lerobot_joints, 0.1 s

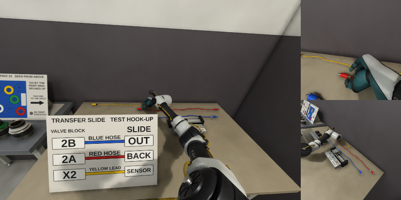R joints 26 53 68 64 -46 39, 576 -597 32, 50 48 -72, 69 -72 0, 16, tips 15 25 124, 15 68 125, 6 44 74, -10 41 66, -21 39 60. Torso joints 300. Base. Head -50 30. Camera 86 -75 560, 52 -66 -54, -76 -65 5
{"j1.pos": 26.5, "j2.pos": 53.5, "j3.pos": 68.2, "j4.pos": 64.1, "j5.pos": -45.8, "j6.pos": 38.7, "grip.pos": 17, "thumb_x.pos": 14.8, "thumb_y.pos": 24.8, "thumb_z.pos": 124.1, "index_x.pos": 15.4, "index_y.pos": 68.2, "index_z.pos": 125.1, "middle_x.pos": 6.2, "middle_y.pos": 43.6, "middle_z.pos": 74.5, "ring_x.pos": -9.7, "ring_y.pos": 40.5, "ring_z.pos": 66.1, "little_x.pos": -21.5, "little_y.pos": 39.0, "little_z.pos": 59.8, "t1.pos": 299.7, "forward.pos": 0.0, "left.pos": 0.0, "turn_left.pos": 0.0, "pan.pos": -49.6, "tilt.pos": 29.9}

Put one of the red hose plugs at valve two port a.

{"j1.pos": 27.3, "j2.pos": 50.8, "j3.pos": 67.4, "j4.pos": 60.5, "j5.pos": -45.2, "j6.pos": 39.1, "grip.pos": 17, "thumb_x.pos": 14.7, "thumb_y.pos": 25.2, "thumb_z.pos": 124.2, "index_x.pos": 15.2, "index_y.pos": 68.6, "index_z.pos": 125.1, "middle_x.pos": 6.2, "middle_y.pos": 43.5, "middle_z.pos": 74.5, "ring_x.pos": -9.7, "ring_y.pos": 40.6, "ring_z.pos": 66.2, "little_x.pos": -21.3, "little_y.pos": 39.0, "little_z.pos": 59.9, "t1.pos": 299.7, "forward.pos": 0.0, "left.pos": 0.0, "turn_left.pos": 0.0, "pan.pos": -49.5, "tilt.pos": 29.9}
